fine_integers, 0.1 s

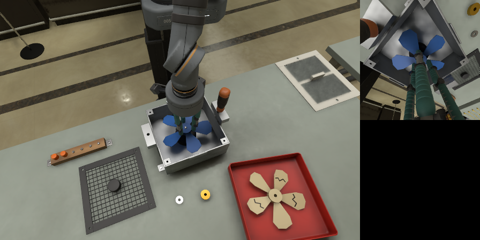R 485 -18 83, 1 0 -100, 98 19 1, 37. Base. Camera 807 -63 687, -50 4 -86, 15 99 -4
48454,-1813,8269,19962,24141,40,3660,0,0,0

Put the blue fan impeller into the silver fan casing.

48440,-1713,8168,19990,24177,20,2789,0,6,1
